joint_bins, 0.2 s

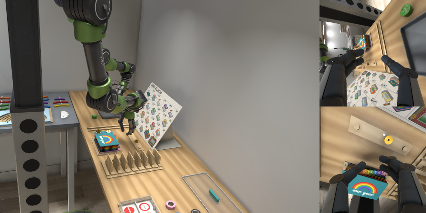R joints -42 10 69 41 -73 93, 373 131 877, 0 0 -100, 48 -88 0, 30, tips 0 -25 145, 12 23 147, -12 23 146. L joints 39 29 45 2 -94 -163, 400 434 950, -52 -69 -50, 24 45 -86, 40, tips 0 29 146, 12 -28 147, -12 -28 147. Torso joints 822. Base. Camera -83 -1160 1629, 41 82 -39, 91 -40 12

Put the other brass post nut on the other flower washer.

142 148 93 127 116 90 62 128 128 128 128 128 128 128 128 128 128 128 128 128 128 128 82 128 128 128 128 128 128 128 128 128 128 128 128 128
